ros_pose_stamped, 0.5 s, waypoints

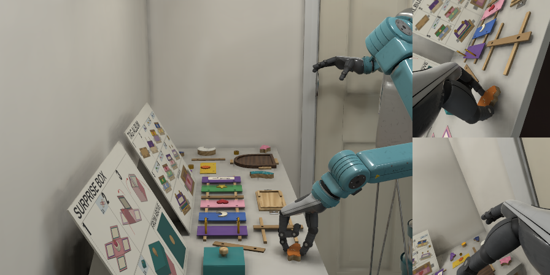R 457 -90 317, 11 93 -35, 97 -3 24, 96, tips 15 -12 123, 21 106 124, 4 106 125. L 40 633 18, -3 17 -98, -95 -30 -2, 13, tips 15 -27 124, 16 -67 125, 6 -44 67. Base. Camera -651 1542 552, 71 -66 -24, -68 -73 -2
right_pose: {position: {x: 0.4566, y: -0.0896, z: 0.3173}, orientation: {x: -0.539, y: -0.619, z: -0.473, w: 0.321}}
right_gripper: {position: 0.0960}
right_thumb: {thumb_x: 0.0150, thumb_y: -0.0120, thumb_z: 0.1231}
right_index: {index_x: 0.0212, index_y: 0.1056, index_z: 0.1242}
right_middle: {middle_x: 0.0040, middle_y: 0.1063, middle_z: 0.1253}
left_pose: {position: {x: 0.0399, y: 0.6328, z: 0.0184}, orientation: {x: -0.805, y: 0.587, z: 0.063, w: 0.061}}
left_gripper: {position: 0.0131}
left_thumb: {thumb_x: 0.0153, thumb_y: -0.0273, thumb_z: 0.1238}
left_index: {index_x: 0.0160, index_y: -0.0667, index_z: 0.1248}
left_middle: {middle_x: 0.0063, middle_y: -0.0441, middle_z: 0.0669}
base: {forward: 0.0000, left: 0.0000, turn_left: 0.000}

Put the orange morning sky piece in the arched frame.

left_pose: {position: {x: 0.0579, y: 0.6260, z: 0.0626}, orientation: {x: -0.804, y: 0.589, z: 0.063, w: 0.061}}
left_gripper: {position: 0.0000}
left_thumb: {thumb_x: 0.0162, thumb_y: -0.0388, thumb_z: 0.1209}
left_index: {index_x: 0.0173, index_y: -0.0557, index_z: 0.1218}
left_middle: {middle_x: 0.0063, middle_y: -0.0441, middle_z: 0.0629}
base: {forward: 0.0003, left: 0.0000, turn_left: 0.000}
